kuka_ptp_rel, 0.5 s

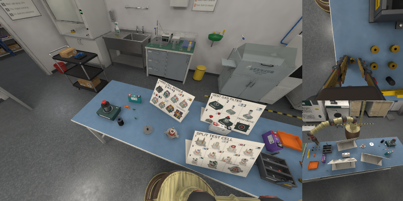R joints 79 72 8 31 0 68 -161, 188 -833 26, -1 0 -100, 99 -14 0, 36. Torso joints 279. Base. Camera 50 197 920, 65 15 -75, 22 -97 -1

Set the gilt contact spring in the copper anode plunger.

PTP_REL {A1 -0.06, A2 0.16, A3 -0.09, A4 -0.11, A5 -0.06, A6 0.17, A7 0.08}
GRIP(13.2)
